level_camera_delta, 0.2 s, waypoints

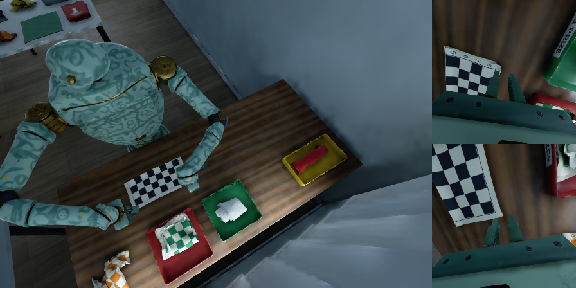R -391 936 90, 7 98 16, 46 11 -88, 20. L -127 938 230, -6 99 9, 50 11 -86, 20. Base. Camera 1005, 0 91 42, 100 0 0

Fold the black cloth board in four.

R500499500500500500500 L500500500500500500500 B500500500
